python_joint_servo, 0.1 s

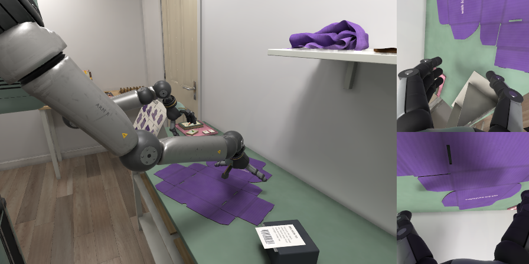R joints 31 1 -9 52 -28 -44 -77, 735 -87 80, 51 33 -80, -41 91 12, 126, tips 0 -102 125, 23 102 129, 0 102 129, -23 102 129. L joints 15 11 -14 98 -5 -82 34, 644 227 192, 50 11 -86, -83 -22 -51, 86, tips 0 56 146, 23 -48 147, 0 -48 147, -23 -48 147. Torso joints 913. Base. Camera 133 -746 591, 48 80 -36, 85 -52 -1
right.servo_j([0.546, 0.013, -0.151, 0.900, -0.483, -0.761, -1.349])
right.gripper.move(0.126)
right.move_thumb(0.000, -0.102, 0.125)
right.move_index(0.023, 0.102, 0.129)
right.move_middle(0.000, 0.102, 0.129)
right.move_ring(-0.023, 0.102, 0.129)
left.servo_j([0.264, 0.195, -0.241, 1.703, -0.092, -1.431, 0.596])
left.gripper.move(0.086)
left.move_thumb(0.000, 0.056, 0.146)
left.move_index(0.023, -0.048, 0.147)
left.move_middle(0.000, -0.048, 0.147)
left.move_ring(-0.023, -0.048, 0.147)
torso.move(0.913)
base.move(0.000, 0.000, 0.000)

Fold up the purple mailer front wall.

right.servo_j([0.544, 0.013, -0.151, 0.902, -0.484, -0.762, -1.348])
left.servo_j([0.330, 0.155, -0.244, 1.516, -0.081, -1.398, 0.599])
left.gripper.move(0.070)
left.move_thumb(0.000, 0.048, 0.145)
left.move_index(0.023, -0.038, 0.147)
left.move_middle(0.000, -0.038, 0.147)
left.move_ring(-0.023, -0.038, 0.147)
